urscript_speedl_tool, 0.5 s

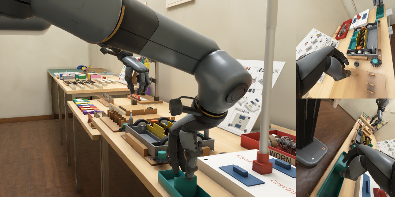R 74 245 594, 0 100 -1, -36 1 93, 25, tips 17 26 124, 25 68 125, 6 67 125, -13 40 67. L -46 157 1164, -1 100 0, -89 -1 45, 16, tips 16 -31 124, 25 -63 124, 6 -63 124, -13 -40 66. Base. Camera 1130, 0 16 99, 100 0 0

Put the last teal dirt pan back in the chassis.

speedl(in_tool([-0.001, 0.001, 0.034, 0.00, 0.00, 0.00]), a=5) # right
rq_move(223) # right
set_thumb([0.000, 0.015, 0.000]) # right
set_index([0.000, -0.015, -0.001]) # right
set_middle([0.000, -0.015, 0.000]) # right
set_ring([0.000, 0.000, 0.000]) # right
speedl(in_tool([0.000, 0.000, 0.000, 0.00, 0.00, 0.00]), a=5) # left
rq_move(212) # left
set_thumb([0.000, 0.000, 0.000]) # left
set_index([0.000, 0.000, 0.000]) # left
set_middle([0.000, 0.000, 0.000]) # left
set_ring([0.000, 0.000, 0.000]) # left
set_base([0.000, 0.000, 0.000])
